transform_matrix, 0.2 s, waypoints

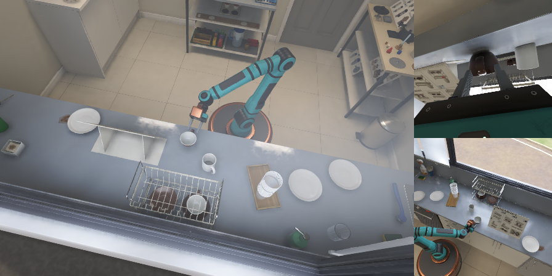R 490 -308 54, 93 -9 -35, 10 100 0, 50. Base. Camera 1276 -74 1329, -51 -9 -86, -27 96 6
matrix: -0.349 0.097 0.932 0.490 0.033 0.995 -0.092 -0.308 -0.937 -0.001 -0.351 0.054; gripper: 0.050
base: 0.000 0.000 0.000

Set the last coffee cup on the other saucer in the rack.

matrix: -0.348 0.097 0.933 0.497 0.032 0.995 -0.091 -0.309 -0.937 -0.002 -0.349 0.050
